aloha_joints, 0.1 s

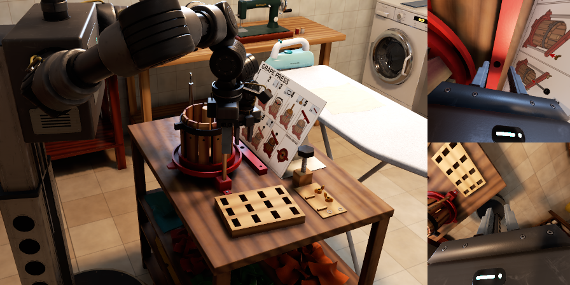R joints 132 43 -121 121 -74 25 -9, 450 -311 1149, 0 0 -100, -14 -99 0, 25. L joints 90 15 -128 70 -54 12 -104, 603 216 855, 0 0 -100, 96 29 0, 41. Torso joints 803. Base. Camera 296 -1215 1681, 12 86 -50, 99 -13 1
[1.566, 0.267, -2.232, 1.221, -0.940, 0.206, -1.823, 0.38, 2.299, 0.748, -2.116, 2.110, -1.295, 0.429, -0.150, 0.22, 0.803, 0.000, 0.000, 0.000]

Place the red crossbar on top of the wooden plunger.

[1.559, 0.268, -2.232, 1.224, -0.932, 0.195, -1.822, 0.38, 2.299, 0.748, -2.115, 2.111, -1.295, 0.430, -0.148, 0.22, 0.803, 0.000, 0.000, 0.000]
